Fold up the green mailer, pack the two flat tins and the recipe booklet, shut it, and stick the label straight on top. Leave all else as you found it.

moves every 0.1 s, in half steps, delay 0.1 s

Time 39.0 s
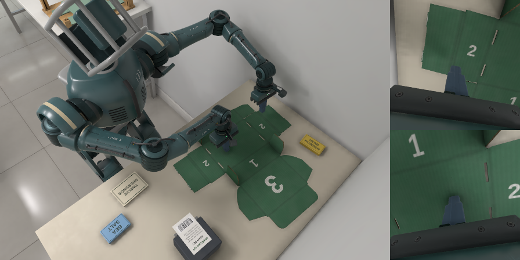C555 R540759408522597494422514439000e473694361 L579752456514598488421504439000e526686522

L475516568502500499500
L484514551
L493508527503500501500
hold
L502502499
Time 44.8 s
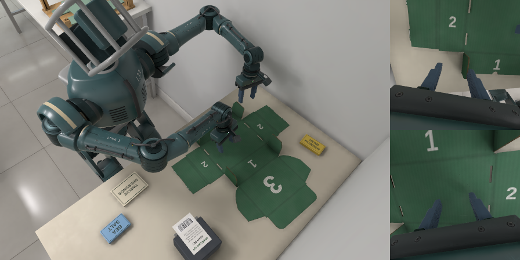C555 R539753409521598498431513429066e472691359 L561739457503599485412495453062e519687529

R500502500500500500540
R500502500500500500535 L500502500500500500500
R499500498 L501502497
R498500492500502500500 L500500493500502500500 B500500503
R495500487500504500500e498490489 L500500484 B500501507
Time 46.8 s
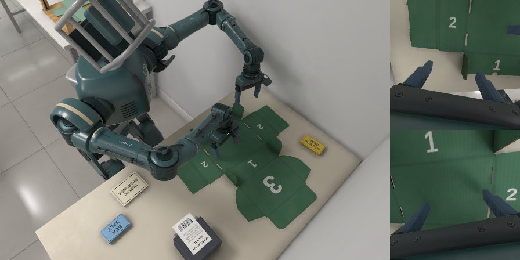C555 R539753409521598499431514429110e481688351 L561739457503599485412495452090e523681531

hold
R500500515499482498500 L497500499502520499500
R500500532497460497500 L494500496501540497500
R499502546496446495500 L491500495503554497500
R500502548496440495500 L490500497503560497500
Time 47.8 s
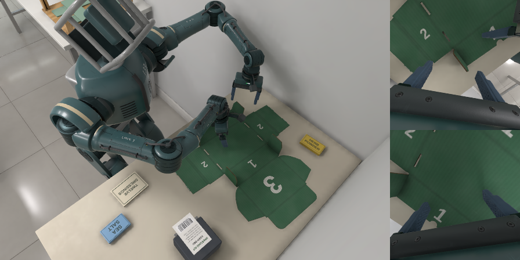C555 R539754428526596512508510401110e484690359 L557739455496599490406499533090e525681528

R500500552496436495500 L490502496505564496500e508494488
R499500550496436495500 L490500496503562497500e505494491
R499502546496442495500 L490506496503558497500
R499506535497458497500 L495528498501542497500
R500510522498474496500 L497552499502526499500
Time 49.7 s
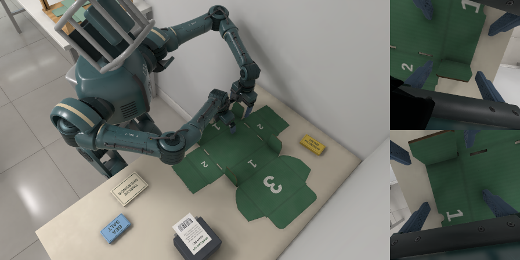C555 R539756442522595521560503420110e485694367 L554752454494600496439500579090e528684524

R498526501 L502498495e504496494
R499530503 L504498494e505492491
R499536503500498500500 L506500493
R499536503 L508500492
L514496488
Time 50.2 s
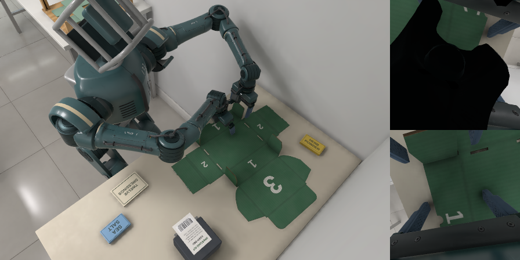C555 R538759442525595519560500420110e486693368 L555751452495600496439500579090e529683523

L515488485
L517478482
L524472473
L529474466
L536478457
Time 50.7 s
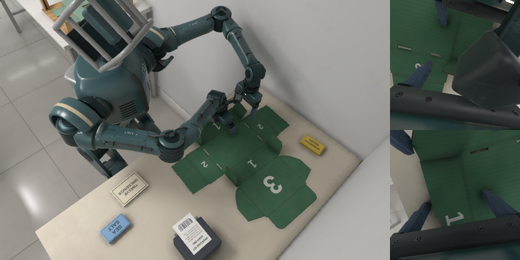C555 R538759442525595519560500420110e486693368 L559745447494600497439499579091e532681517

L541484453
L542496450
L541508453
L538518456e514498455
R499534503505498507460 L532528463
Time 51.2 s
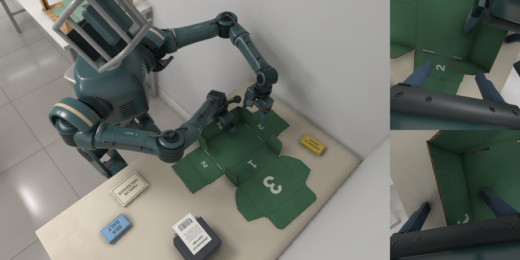C555 R538759442525595519560500420110e486693368 L568742436493600497439498579090e537679504

R499526503505498507460 L527532472
R499518503505498507460 L520532481
R498500505505498507460 L512528493
R496482506505498507460
R507472495503500503460
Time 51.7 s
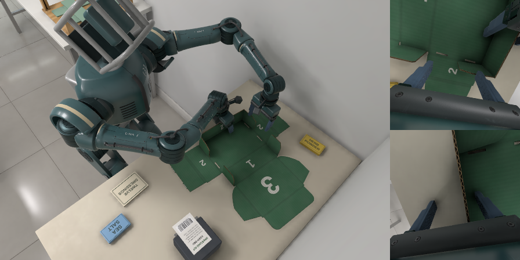C555 R539757441523595520561502421071e486693368 L572744431493600497439499579089e539680497

R516472481500500500460 L500520504
R519478477499500498460
R518482480497500499460
R512490487497500499460
R507496495500500500465
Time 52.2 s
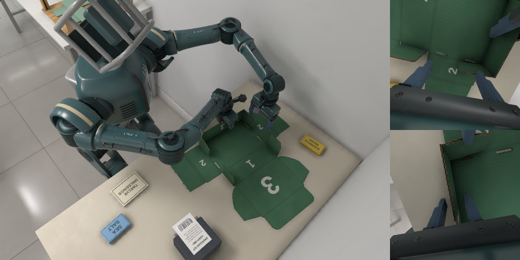C555 R542751436525595519561500421026e485690366 L572744431494600497439499579089e538680498

hold
hold
hold
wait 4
R503504501
R503518501
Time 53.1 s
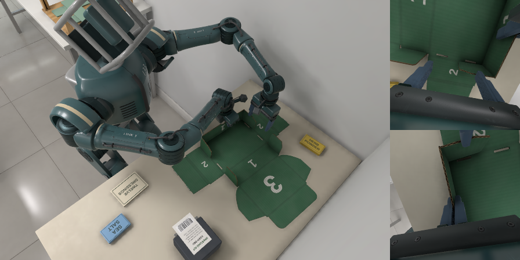C555 R542751436524595519561500421002e485690365 L572744430494600496439499579089e538680498

R502530499 L499516507499500498507
R502532499 L497496510
L499478509
L518468482
L537476454498500501500
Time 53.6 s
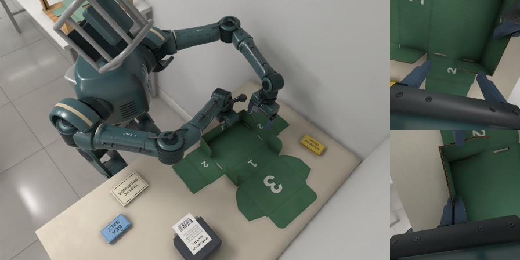C555 R542751436525595519561499421003e485690365 L572740431495600496439500579096e538679497

L551492436
L559502428e508502397
L561512427
L554522437
L535548458
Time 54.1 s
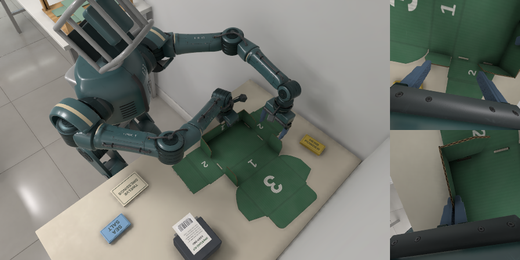C555 R542751436525595519561500421002e485690365 L585739414494600496439500579096e540681471

L517570482
L508570499
L505554502
L503530501
L504514500
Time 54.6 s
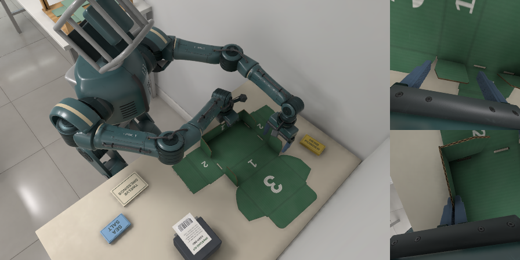C555 R542751436525595519561500421002e485690365 L587753410494600496439500579096e539689467

hold
hold
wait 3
L504506500
hold
hold
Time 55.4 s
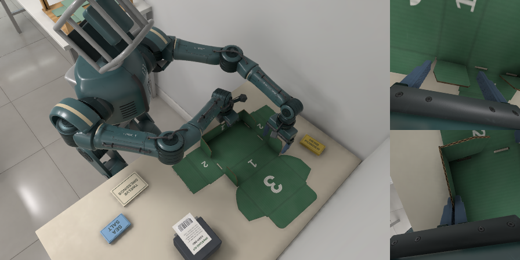C555 R542751436525595519561500421002e485690365 L588754410495600496439500579096e539689466

L504504498
hold
L503504501
L499504507
L496504512
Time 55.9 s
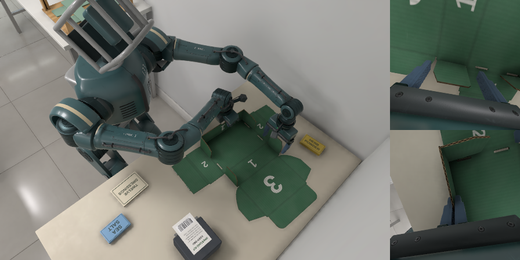C555 R542751436525595519561500421002e485690365 L587754411495600496439500579096e539689467

L495504515
L495500513500498500500
L496494510e501486519
L495488513e502484516
L493484516e501482519
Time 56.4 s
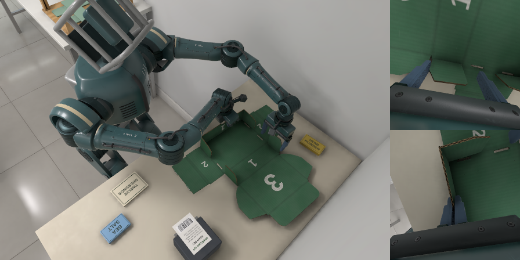C555 R542751436525595519561500421002e485690365 L586752413496600495439501579097e540687473

L489482520
L485480526
L481478532
L478480535
L475486539
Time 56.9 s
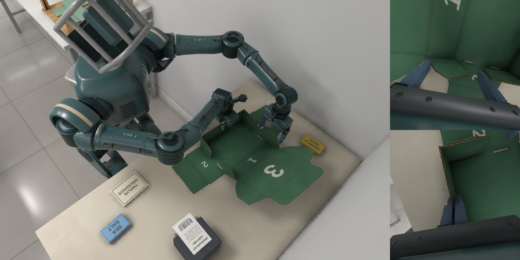C555 R542751436525595519561500421002e485690365 L582745418496600495439502579097e540682482

L472492542
L473500544
L473506544
L473512539503500503473
L478514531
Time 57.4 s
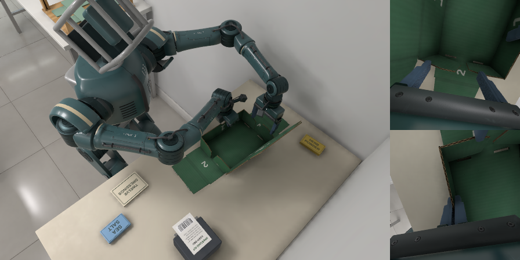C555 R542751436525595519561500421002e485690365 L574743428496600494439502579092e539680496

L485516521
L490516513
L493518509
L496520506
L499522507
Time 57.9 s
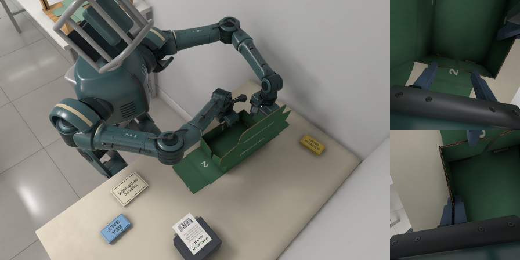C555 R542751436525595519561500421002e485690365 L571744430496600495439502579069e538681499

L499522507
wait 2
R503518501499500503516 L499524507
R503508501 L500526506e501500497
R502490506502500499500 L500530504
R500484500
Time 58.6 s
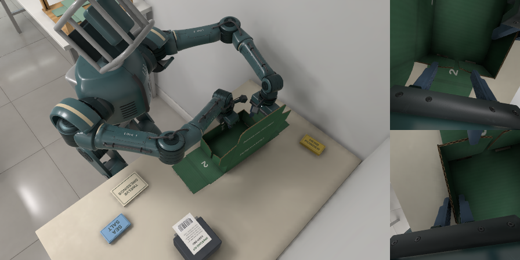C555 R542751437524595519561500421018e485690366 L572744431496600495439502579069e538680499

R496470495 L500532504
R489448489500500500481
R476430479500506500500e492454469
R467430468499514503500e486448460
R452454453500530504500e479454448
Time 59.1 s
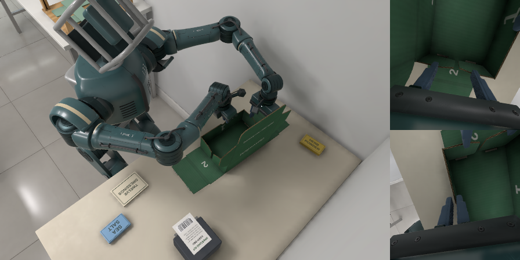C555 R537737432525595518558500418000e483681359 L572744430496600494439502579068e538680499

R441484436500544506500
R433500426499552507500
R430502425499556507500
R431504427499556507500
R433506426499556509500
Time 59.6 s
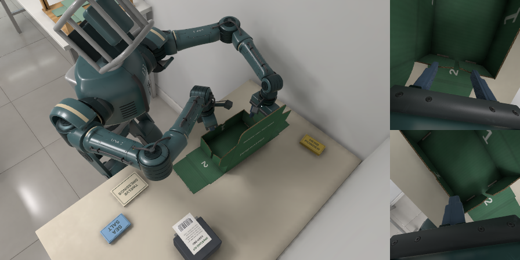C555 R519734414525597506515502401000e475675342 L572744430496600494439502579068e538680499

R435510425499556507500e463486448
R438516424498556505500e463490452
R442524422495558504500e461494451
R448534420494558502500
R455540421494558500500
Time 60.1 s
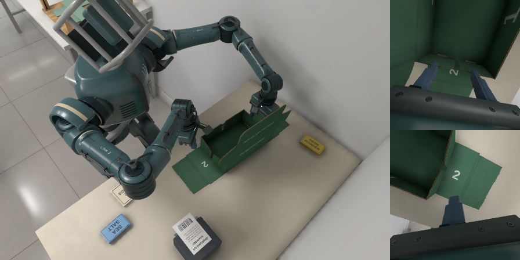C555 R502739393520598492464500407000e464673328 L572744430496600494439502579068e538680499

R457546422493558499500
R461546425493554499500
R464544428493550499500
R472534442494542500500
R481526458496530500500
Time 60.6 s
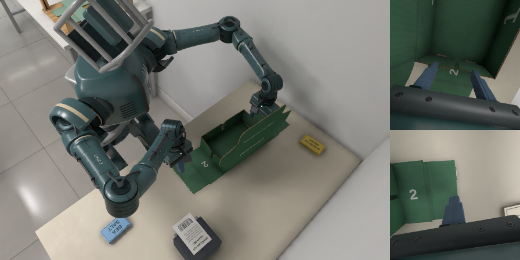C555 R492750374513597478425496434000e455679319 L572744430496600494439502579068e538680499

R491514478497516499500e491500495
R500506494
hold
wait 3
R504502500
R506502500
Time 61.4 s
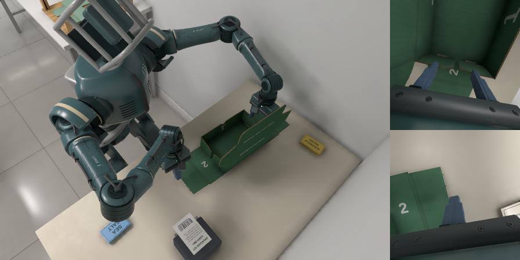C555 R490752371512596476420495440000e454679318 L572744430496600494439502579068e538680499

R506502500
hold
hold
R504520498
R504536498
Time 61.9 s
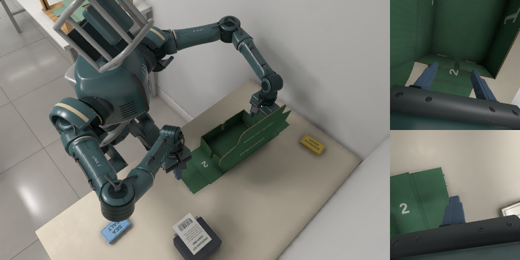C555 R491754371512596476420496440000e455680318 L572744430496600494439502579068e538680499

R506538500
R507530501
R510516504
R511506506
R509498505
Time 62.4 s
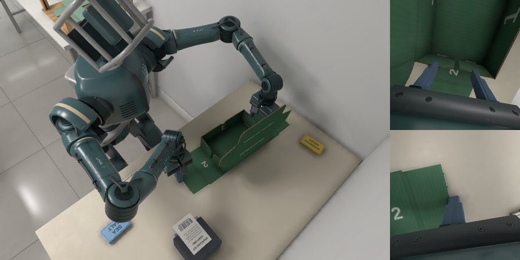C555 R492760372512596476420495440000e457684320 L572744430496600494439502579068e538680499

R508496503
R508494503
R508492503
R509488505506498493500
R509482505512496487500
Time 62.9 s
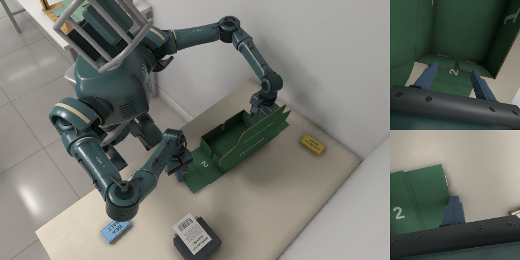C555 R492758372513596477420496440000e456683319 L572744430496600494439502579068e538680499

R511476506516492481500
R514472507519492477500
R518470512522492474500
R521468515523490471500
R530468520522490474500e457500479
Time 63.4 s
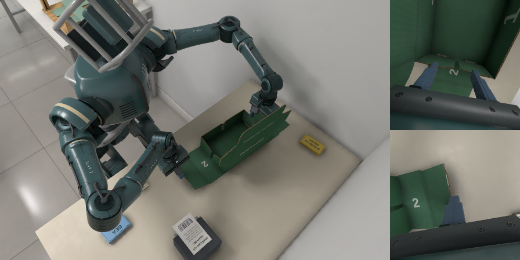C555 R494750373534594494427522436000e443682311 L572744430496600494439502579068e538680499

R537470526519492477500e476496488
R546480533511494485500
R555490538
R558504541
R555510538502500499500
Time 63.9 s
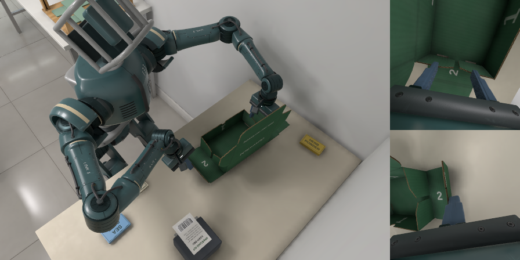C555 R505745382544590503432535435000e448682314 L572744430496600494439502579068e538680499

R551520535
R548528532e549512534
R538534525
R527534517
R514524507
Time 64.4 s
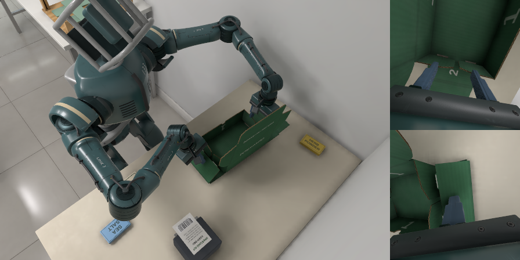C555 R515752390544590504432536436000e459686321 L572744430496600494439502579068e538679499

R507508501
hold
R504502500
R502500499
R492486490
R477470481
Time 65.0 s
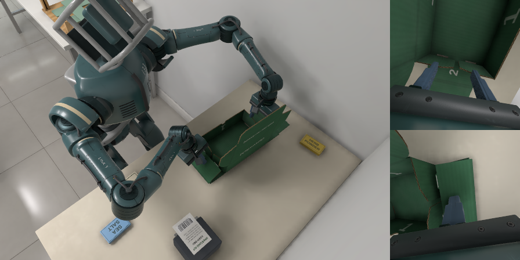C555 R515752389544590504432536436000e458686321 L572744430496600494439502579068e538679499

R464470470497500503500
R458480465494502507500
R466504469490506513500
R476526479486508519500e513490510
R490542491483506522500
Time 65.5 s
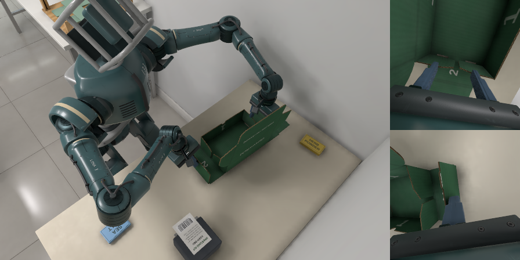C555 R505748382538592498429528436000e453682317 L572744430496600494439502579068e538680499

R501546497484506519500
R507542501487506516500
R509534505492504512500
R512520508495502509500
R515508509
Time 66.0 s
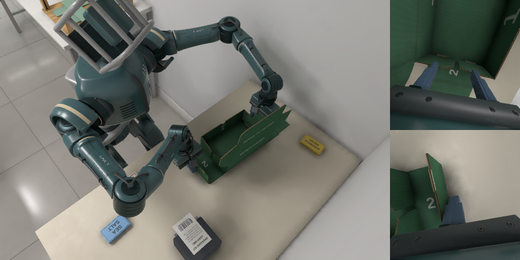C555 R505758382524596486423510437000e462685324 L572744430496600494439502579068e538680499

R514494507503498497500
R510484504510496487500
R514474507516494481500
R517468510517492478500
R523464514520492475500e465492473
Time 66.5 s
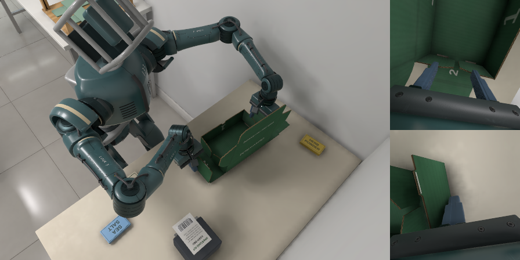C555 R507755383532595493426520436000e458684320 L572744430496600494439502579068e538680499

R527464519522490474500
R533468521523490471500
R533478523523490471536
R535488522525490470500
R538496523525488470500
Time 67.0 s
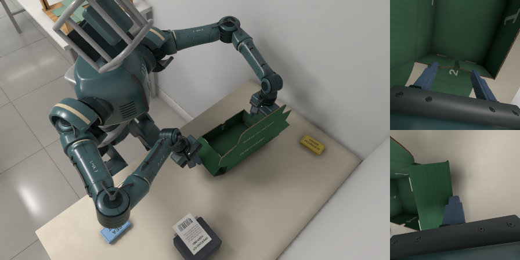C555 R512745387554583512439548437004e448686313 L571744430497600495439502579068e538680499

R536506524522490474500
R533508521518492480500
R524500522511494489500
R517488525
R515484526e528488515
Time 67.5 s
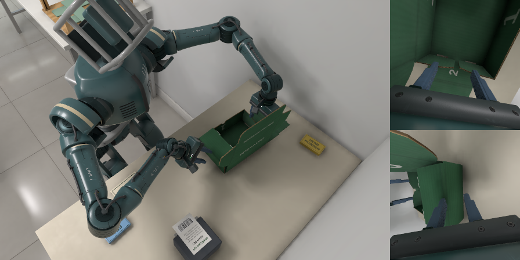C555 R519742392567569528455568442036e445693312 L571744430496600494439502579068e538680499

R520486522496500502504e534482519
R525496520492502508500e546476529 L500532506503500503500
R530508520486506514504
R528514516481508521500
R523518514475510523500
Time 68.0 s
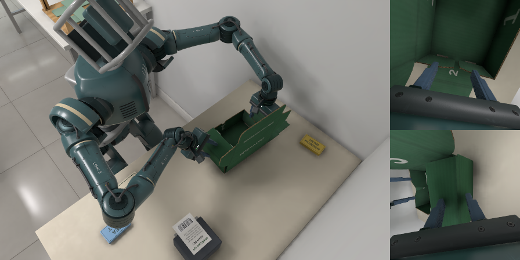C555 R524741398562575522448560439044e458687321 L571744430496600494439502579068e538680499

R518516508473512524500
R512516502471512523497
R508516499471512523496e550474564
R506518500472512520500e546478565
R506524500471512518500e543486567
